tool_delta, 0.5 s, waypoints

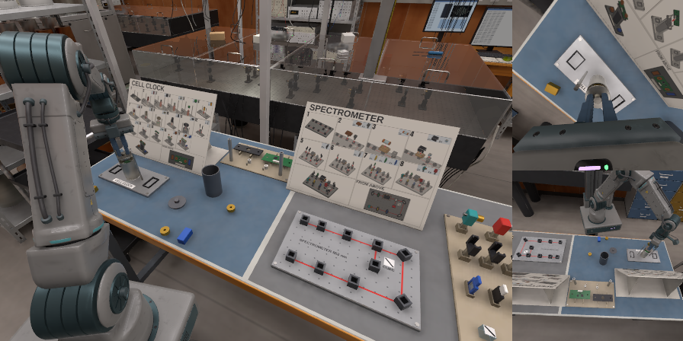R -463 472 709, 0 100 0, 90 0 44, 15. Base. Camera 595, -1 62 78, 100 1 0

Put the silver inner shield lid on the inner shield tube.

R499500512500500500495 B500500500
